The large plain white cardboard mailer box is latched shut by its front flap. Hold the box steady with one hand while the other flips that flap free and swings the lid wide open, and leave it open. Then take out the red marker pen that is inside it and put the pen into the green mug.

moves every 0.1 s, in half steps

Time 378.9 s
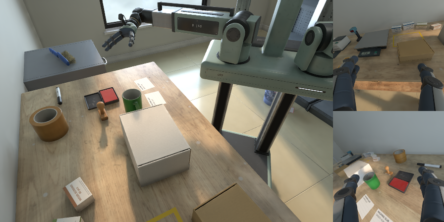C542 R442605479467526409412526540126t500425646i512574647m488574647e484588521 L610601297429546447452523585126t500575645i512426647m488426647e654574354

R502498499t500501500i500499500m500499500 Lt500499500i500501500m500501500
R504498492502500499500t500512500i500488500m500488500 L494502502497502500500t500489500i500511500m500511500
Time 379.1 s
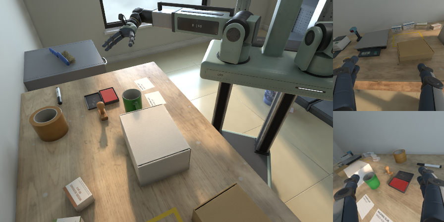C542 R442605479467526409412526540126t500426646i512572647m488572647e484588521 L610601297429546447452523585126t500574646i512427647m488427647e654574354

R507498483504502495500 L483504507494506499500t500492503i500506502m500506502
R514500461511502487500t500510499i500490499m500490499 L462512515492512499500t500497500i500503500m500503500
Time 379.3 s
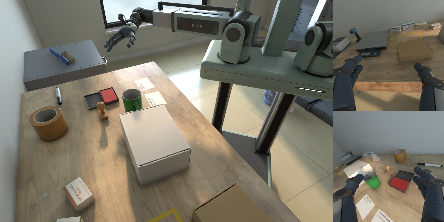C542 R442605477466528410413527541109t500436646i512562647m488562647e484587520 L609601298428546448454525585117t500567647i512433648m488433648e653575355

R523500439515504480500t500507499i500490499m500490499 L438518527485518496500t500499499i500503499m500503499
R531500416522504472500t500506500i500489500m500489500 L413528537479524495500t500500498i500502499m500502499
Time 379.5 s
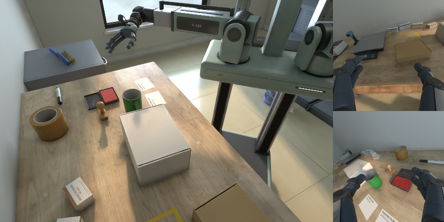C542 R444606472467534412415530543099t500440645i512557646m488557646e486585516 L604603300426544450459529586114t500567646i512435647m488435647e651576355

R539502399527506466500t500506500i500488500m500488500 L394534548474528494500t500498499i500503499m500503499
R542502387531506464500t500506500i500488500m500488500 L383538553472532495500t500497501i500503501m500503501
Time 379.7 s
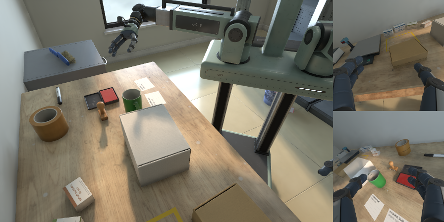C542 R447606464470544415419535547088t500444646i512549647m488549647e488581508 L594606305423542452466536587112t500566646i512436647m488436647e646580358

R545502380531506461500t500507500i500488500m500488500 L377538555471532494500t500485503i500512502m500512502
R545502380531506461500t500508500i500488500m500488500 L377538558471532494500t500499500i500500499m500500499
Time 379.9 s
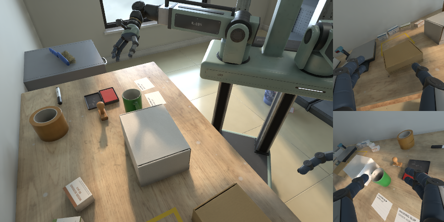C542 R451607454474554420424540551077t500448646i512542647m488542647e490577498 L584609309419539456475544586099t500559648i512442648m488442648e640583360

R545500380533506460500t500509500i500489500m500489500 L378540560473532492500t500494500i500505500m500505500
R545502380533506460500t500509500i500495500m500495500 L381540565474532494500t500506498i500495499m500495499
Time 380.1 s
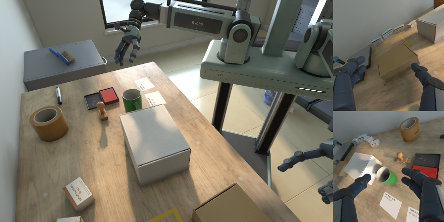C542 R455607444480564426430543557065t500453646i512536647m488536647e492572487 L574612314416538461484552584100t500559647i512442647m488442647e633587362

R545502380531506461500t500509500i500496500m500496500 L384538568474532494500
R546504382531506461500t500509500 L386538574475530496500
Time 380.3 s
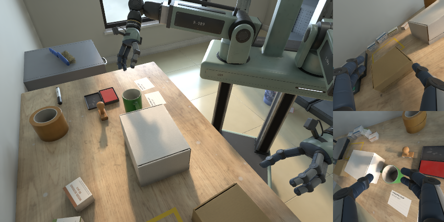C542 R459608435486572433436545562058t500459646i512534647m488534647e492569477 L564615320413536466492558581107t500563646i512438647m488438647e627590364

R547508386531506461500t500503500i500496500m500496500 L387538580477530495500
R553514399531506461500t500511498i500489498m500489498 L393536584477528495500
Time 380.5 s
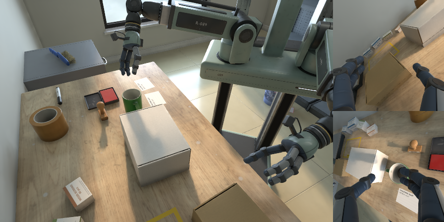C542 R463609426494579440442546567053t500462646i512532647m488532647e491566466 L555619327411536470500564577109t500564646i512438647m488438647e621593367

R559526414531506461500t500504499i500497499m500497499 L395534587477528495500
R566538431531506461500t500513498i500493499m500493499 L400532593475528496500
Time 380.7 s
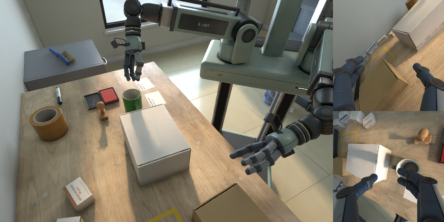C542 R468612419502585447448546572043t500467645i512528646m488528646e491565457 L546621334410535475506569572109t500564646i512438647m488438647e615595370

R572550449532506458500t500499501i500506501m500506501 L402530597475530496500
R574554462529506462500 L406528603475530493500
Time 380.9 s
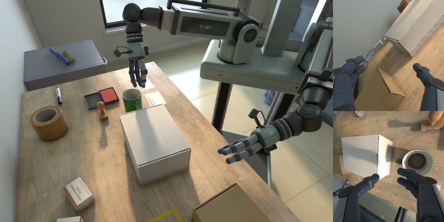C542 R472615415509588453453545576039t500471644i512527646m488527646e491566450 L540623341409534478511573568109t500564646i512438647m488438647e609598374

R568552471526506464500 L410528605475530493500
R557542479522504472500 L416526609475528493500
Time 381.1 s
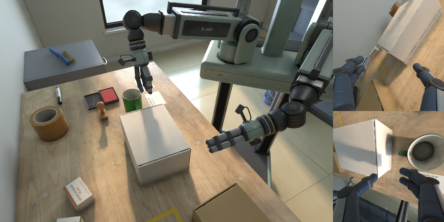C542 R480620413519590461461543581049t500467645i512532646m488532646e492568445 L530626352408535485520578559109t500564646i512438647m488438647e604599378

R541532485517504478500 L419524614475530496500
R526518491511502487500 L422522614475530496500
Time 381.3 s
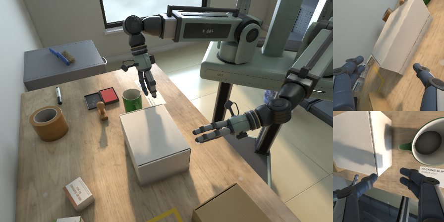C542 R483623412524591465464542584049t500466646i512533646m488533646e492571441 L523629361407536490526582552109t500564646i512438647m488438647e599601383

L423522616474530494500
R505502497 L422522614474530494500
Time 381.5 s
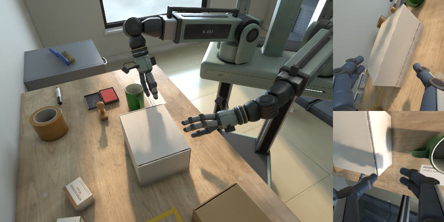C542 R484624411525591466465541584049t500466646i512533646m488533646e492571440 L517631371407537495531585543109t500564646i512438647m488438647e594602388

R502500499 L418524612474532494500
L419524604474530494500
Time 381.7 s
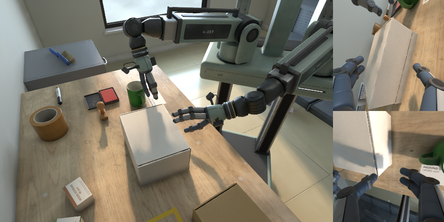C542 R484624411525591466465541584049t500466646i512533646m488533646e492571440 L510633380408538500536587533109t500564646i512438647m488438647e588603393

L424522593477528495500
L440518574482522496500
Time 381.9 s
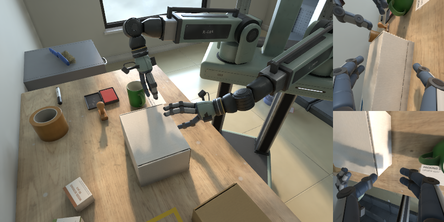C542 R484624411525591466465541584049t500466646i512533646m488533646e492572440 L504635388408540505540589524109t500564646i512438647m488438647e582604397

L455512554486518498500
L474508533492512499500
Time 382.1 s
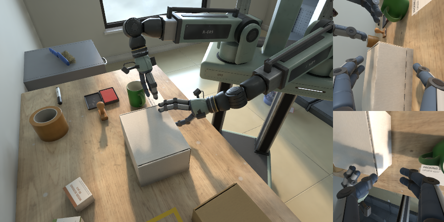C542 R484624411525591466465541584049t500466646i512533646m488533646e492572440 L501636392409541507541589520109t500564646i512438647m488438647e578604399

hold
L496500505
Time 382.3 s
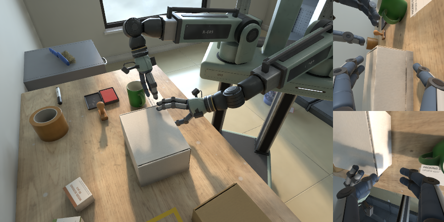C542 R484624411525591466465541584049t500466646i512533646m488533646e492572440 L499636394409541509542589517109t500564646i512438647m488438647e576605400

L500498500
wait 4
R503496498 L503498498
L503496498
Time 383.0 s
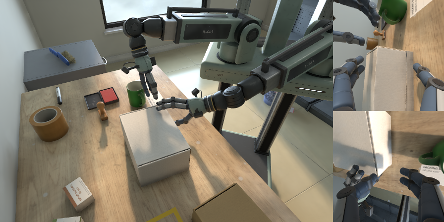C542 R484624411525591466465541584049t500466646i512533646m488533646e492572440 L499636394409541509542589517109t500564646i512438647m488438647e576605400

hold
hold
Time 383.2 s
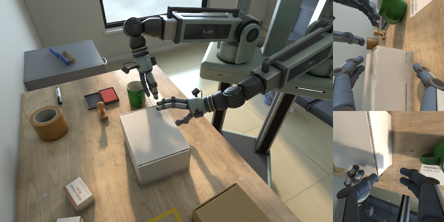C542 R484624411525591466465541584049t500466646i512533646m488533646e492571440 L499636394409541509542589517109t500564646i512438647m488438647e576605400

hold
R500504497 L499500498
R502512496 L496500498
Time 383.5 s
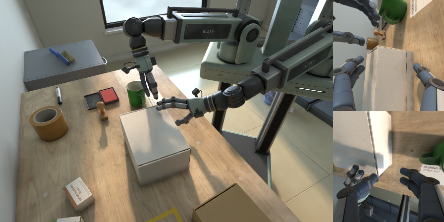C542 R484624411525591466465541584049t500466646i512533646m488533646e492571440 L499636394409541509542589517109t500564646i512438647m488438647e576605400

R502520496 L493500497
R504526495 L490500497
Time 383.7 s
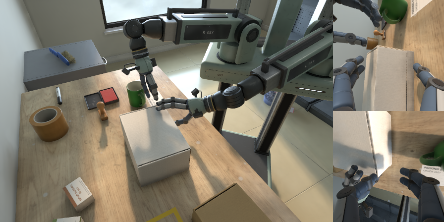C542 R484626411526591466465541584049t500466646i512533646m488533646e492573440 L498636394409541509542589517109t500564646i512438647m488438647e575605400

R502526496 L489500495
R502524496 L488502494
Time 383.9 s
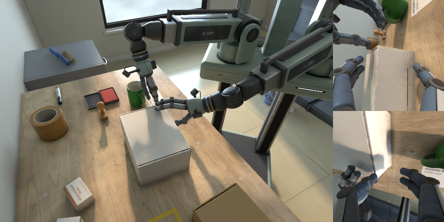C542 R484628411525591466465541584049t500466646i512533646m488533646e493575439 L497636393409541509542589517109t500564646i512438647m488438647e574605399

R502522499 L488502494
R502520499500500500500 L489502495
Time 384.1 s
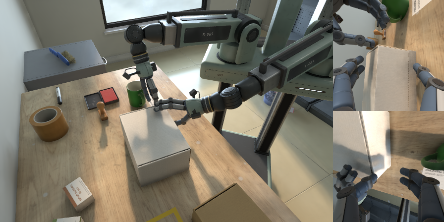C542 R485630410526591466465541584050t500466646i512533646m488533646e493576439 L496637393409541509542589517109t500564646i512438647m488438647e573605399

R502520499 L487500495
R502524496 L485500493
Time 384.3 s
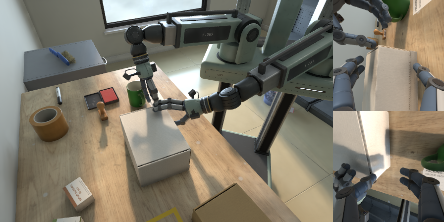C542 R484631411526590465465542584052t500464645i512533646m488533646e492577440 L495637393409541509542589517109t500564646i512438647m488438647e572605399

R503526493 L484498492
R503526493t500504500 L487498492
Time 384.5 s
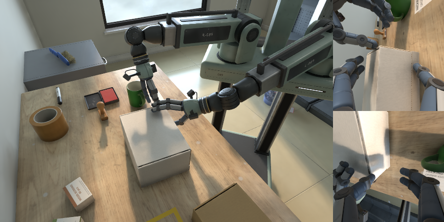C542 R484631411526590464465543583054t500461645i512533646m488533646e492578440 L494637393409541509542589517109t500564646i512438647m488438647e571606398

Rt500506500 L491496494
Rt500508501 L494494495
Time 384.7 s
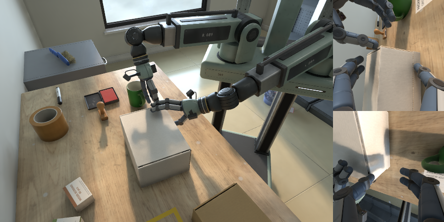C542 R484632411526589463465544583055t500460645i512533646m488533646e492578441 L494636392409541509542589517111t500566645i512438647m488438647e570605398

R504522492t500509501 L495492496t500498501
Rt500511501 L495490496t500497501
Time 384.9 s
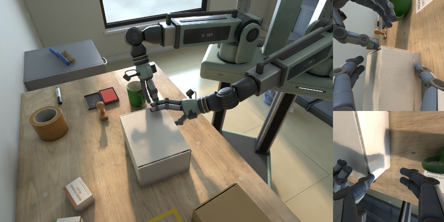C542 R484632411526589463466545582055t500460645i512533646m488533646e492579441 L494636392409542509542589517112t500567645i512438647m488438647e570605398

Rt500512501 L497488495t500495501
Rt500513501 L497488495
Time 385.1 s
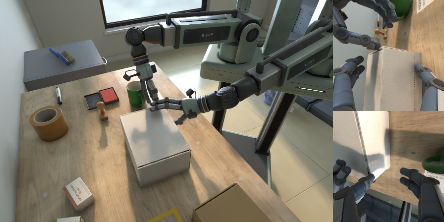C542 R484632411526589462466545582055t500461645i512533646m488533646e492579441 L493635392409542509543589517113t500568645i512438647m488438647e570604398

Rt500514500 L499488496501500504500t500494501
Rt500514500 L502488496499500508500t500493501
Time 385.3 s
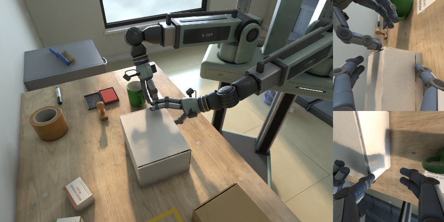C542 R484632411526589462466546582055t500461646i512533646m488533646e492579441 L493635392409541509542589517113t500568645i512438647m488438647e570604398

Rt500515500 L507484500496504518500
Rt500516500 L514482502491506529500t500491502
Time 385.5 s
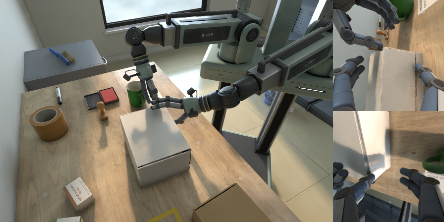C542 R484632411526589462466546582055t500461646i512533646m488533646e492579441 L494634392409540509541590517113t500568644i512438647m488438647e571604398

Rt500517499 L518480504489508537500
Rt500517499 L520482503487510541500t500490502
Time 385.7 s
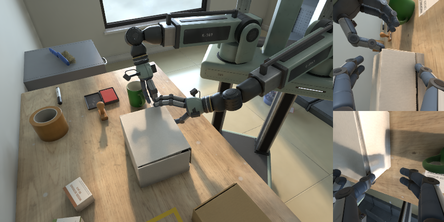C542 R484631411526589462466546582054t500462646i512533646m488533646e492579441 L495632393406533510534593514113t500568644i512438647m488438647e575607398

R503524493t500518499 L520484503485512545500
L520484503484512546500t500489503
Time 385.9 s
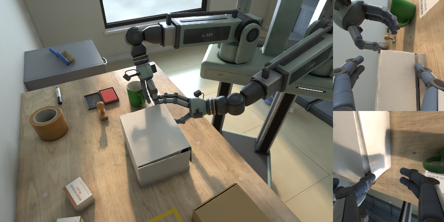C542 R485631410526589462466546582054t500462646i512533646m488533646e492579441 L497631394403523512524597510112t500567644i512438647m488438647e578611398

R498500497500500500500i500502500m500502500 L498500497500500500500
Rt500517498 Lt500496501
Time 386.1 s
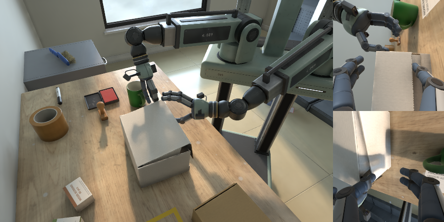C542 R485631410527588461466546582053t500464646i512533646m488533646e492579441 L499630395402512515513599505104t500559647i512438647m488438647e579614397

Rt500517498i500501500m500501500 Lt500503499
Rt500513497 Lt500506499
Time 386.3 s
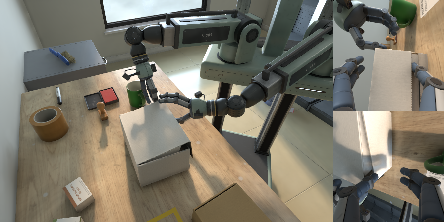C542 R484631410527587459466548581048t500469646i512534646m488534646e492578442 L498631394403520513521597508104t500559647i512438647m488438647e578611398

Rt500510497 Lt500505499
Rt500508498
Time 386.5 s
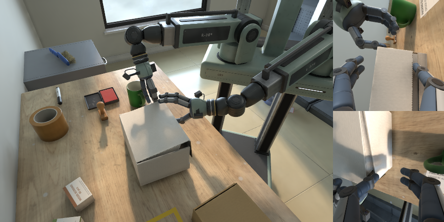C542 R484630410527587460466548581047t500470646i512534646m488534646e492578442 L498631394403521513522597508107t500562646i512438647m488438647e578611398

R499506498t500506498
R499504498t500505499
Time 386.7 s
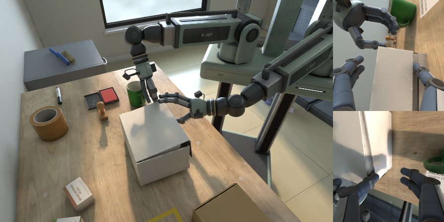C542 R484630410527588460466547581047t500471645i512534646m488534646e492578442 L498631394403520513522597508109t500564646i512438647m488438647e578611398

R500502500t500504499
R502500499t500503500
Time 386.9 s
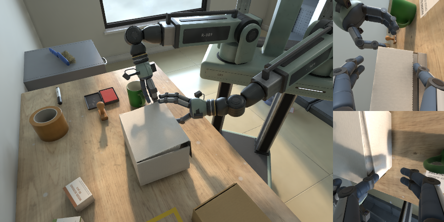C542 R484630410527588460466547581047t500470645i512534646m488534646e492578442 L498631394403520513522597508109t500564646i512438647m488438647e578611398

R502498499t500502500
Rt500501500
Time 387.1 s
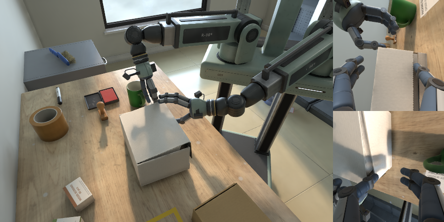C542 R484630410527588461466547582048t500469645i512534646m488534646e492578442 L498631394403521513522597508109t500564646i512438647m488438647e578611398

R502498499t500501500
Rt500497500
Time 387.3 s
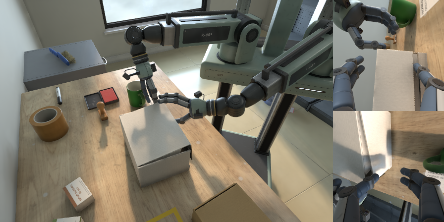C542 R484630410526588461466546582047t500471645i512534646m488534646e492578442 L498631394403521513522597508109t500564646i512438647m488438647e578611398

Rt500495500
Rt500495500
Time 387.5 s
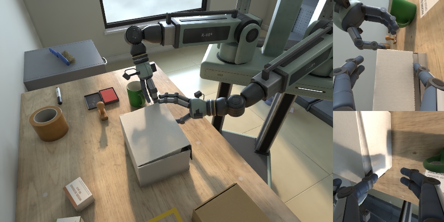C542 R484630410526588462466546582049t500468645i512534646m488534646e492577441 L498631394403521513522597508109t500564646i512438647m488438647e578611398

R502496499t500498500i500499500m500499500
R502494499503500500500
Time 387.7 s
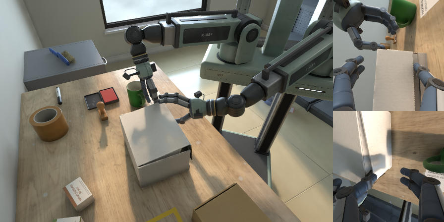C542 R484630410526588462466546582051t500466645i512534646m488534646e492577441 L498631394403521513522597508109t500564646i512438647m488438647e578611398

R502490499506500501500
R502488499508500501500
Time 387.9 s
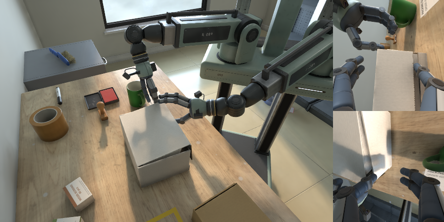C542 R484629410526589463466544583051t500466645i512534646m488534646e492577441 L498631394403521513522597508109t500564646i512438647m488438647e578611398

R503488498508500501500
R502490496508500501500
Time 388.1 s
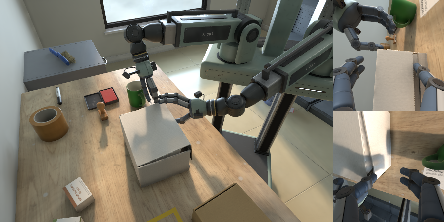C542 R485629410526590465466542584051t500466645i512534646m488534646e492576440 L498631394403521513522597508109t500564646i512438647m488438647e578611398

R502494496
R500502497504500502500
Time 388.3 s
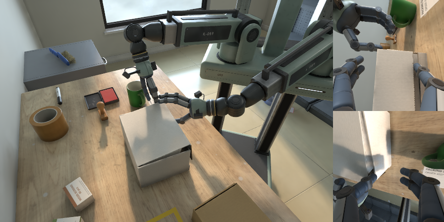C542 R485628410526591467466541585051t500466645i512534646m488534646e492575439 L498631394403521513522597508109t500564646i512438647m488438647e578611398

R502508499 L500500497502498499500
R502514499 L497498495502498496500
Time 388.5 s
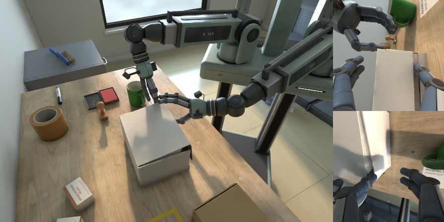C542 R485629410525591467465540585051t500466645i512534646m488534646e493575438 L498631394403521512522597509109t500564646i512438647m488438647e578611398

R502516499 L498496494502498499500
R503518498 L501494494498500504500
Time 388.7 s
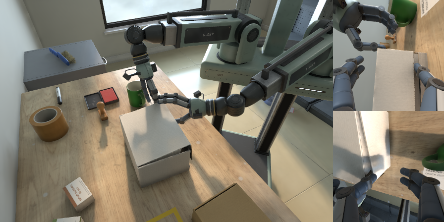C542 R485630410525591467465540585051t500465645i512534646m488534646e493576438 L497631393403521512523597509109t500564646i512438647m488438647e577610398

R503518498 L508494497494504516500
R502518496502500499500 L513492501490508527500
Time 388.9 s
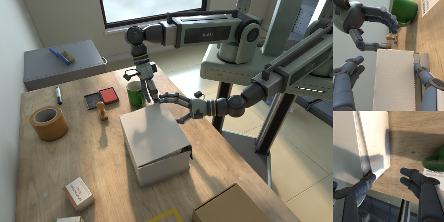C542 R485631410525591466465541584053t500463645i512534646m488534646e493577439 L498630393402517513519598507109t500564646i512438647m488438647e578611397

R502518496 L520492503488512535500
Rt500504501 L521490505486512539500
